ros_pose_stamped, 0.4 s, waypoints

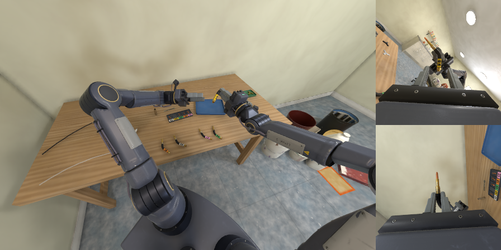R 554 200 304, 47 88 4, -14 12 -98, 12. L 494 277 279, 36 -92 17, -59 -9 80, 47. Camera 38 47 656, 54 37 -76, 56 -83 0
right_pose: {position: {x: 0.5537, y: 0.2003, z: 0.3042}, orientation: {x: -0.655, y: 0.228, z: -0.108, w: 0.712}}
right_gripper: {position: 0.0117}
left_pose: {position: {x: 0.4943, y: 0.2770, z: 0.2785}, orientation: {x: 0.640, y: -0.076, z: 0.365, w: 0.672}}
left_gripper: {position: 0.0465}

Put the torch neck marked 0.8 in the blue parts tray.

right_pose: {position: {x: 0.5546, y: 0.1984, z: 0.3052}, orientation: {x: -0.653, y: 0.237, z: -0.110, w: 0.711}}
right_gripper: {position: 0.0000}
left_pose: {position: {x: 0.5157, y: 0.2220, z: 0.2895}, orientation: {x: 0.636, y: -0.077, z: 0.367, w: 0.674}}
